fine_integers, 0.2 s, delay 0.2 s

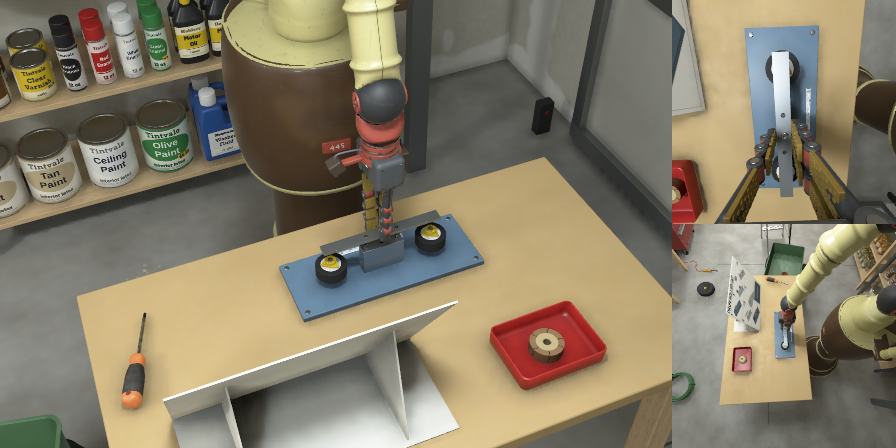R 471 7 111, 1 0 -100, -99 -10 -1, 21. Base. Camera 1492 -328 1166, -70 17 -70, 28 96 -4
47072,712,11062,-23272,20982,-91,2136,0,0,0

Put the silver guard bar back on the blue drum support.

47063,744,10296,-23190,21092,-91,1376,10,7,1
